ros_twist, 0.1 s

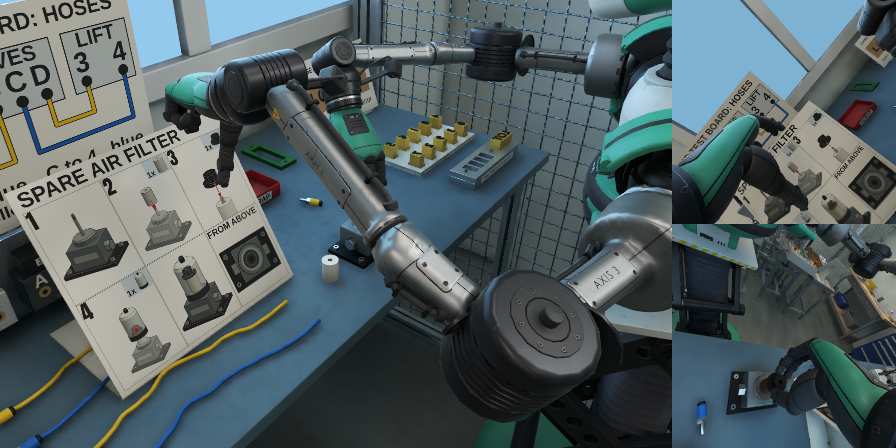R 471 54 119, 2 -2 -100, -72 69 -3, 22, tips 16 27 124, 24 63 125, 6 65 125, -10 42 56, -22 41 51. L 599 292 290, 42 -9 -90, -76 52 -40, 96, tips 15 12 123, 24 -105 124, 6 -106 125, -10 -40 67, -22 -39 60. Base. Camera 159 839 627, 35 -75 -56, -91 -42 -1

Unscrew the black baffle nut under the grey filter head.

right_twist: {linear: {x: -0.004, y: 0.001, z: 0.002}, angular: {x: 0.03, y: -0.01, z: -1.99}}
right_gripper: {position: 0.049}
right_thumb: {thumb_x: -0.002, thumb_y: -0.045, thumb_z: -0.001}
right_index: {index_x: 0.000, index_y: 0.047, index_z: 0.000}
right_middle: {middle_x: 0.000, middle_y: 0.046, middle_z: 0.000}
right_ring: {ring_x: 0.000, ring_y: 0.000, ring_z: 0.020}
right_little: {little_x: 0.005, little_y: -0.011, little_z: 0.011}
left_twist: {linear: {x: 0.000, y: 0.000, z: 0.000}, angular: {x: 0.00, y: 0.00, z: 0.00}}
left_gripper: {position: 0.096}
left_thumb: {thumb_x: 0.000, thumb_y: 0.000, thumb_z: 0.000}
left_index: {index_x: 0.000, index_y: 0.000, index_z: 0.000}
left_middle: {middle_x: 0.000, middle_y: 0.000, middle_z: 0.000}
left_ring: {ring_x: 0.000, ring_y: 0.000, ring_z: 0.000}
left_little: {little_x: 0.000, little_y: 0.000, little_z: 0.000}
cmd_vel: {linear: {x: 0.000, y: 0.000}, angular: {z: 0.00}}
